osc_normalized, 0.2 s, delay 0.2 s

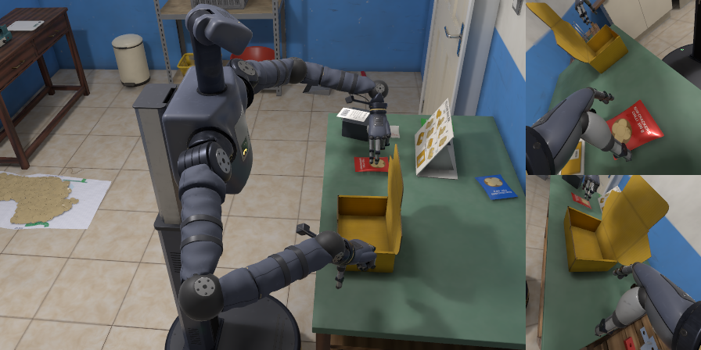R 434 -246 957, 5 7 -100, 62 78 9, 96, tips 15 -12 123, 23 106 124, 6 106 126, -10 40 66, -22 39 60. L 507 404 887, 0 -2 -100, -5 100 -2, 96, tips 15 12 123, 24 -105 124, 6 -106 125, -10 -40 66, -22 -40 60. Base. Camera 385 -1195 1987, -14 79 -60, 99 13 -6

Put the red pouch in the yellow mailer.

[0.000, 0.000, 0.000, 0.000, 0.000, 0.000, -0.99, 0.000, 0.000, 0.000, 0.000, 0.000, 0.000, 0.000, 0.000, 0.000, 0.000, 0.000, 0.000, 0.000, 0.000, 0.000, 0.001, 0.025, -0.202, 0.000, 0.000, 0.014, -1.00, 0.000, 0.000, 0.000, 0.000, 0.000, 0.000, 0.000, 0.000, 0.000, 0.000, 0.000, 0.000, 0.000, 0.000, 0.000, 0.000, 0.000, 0.000]
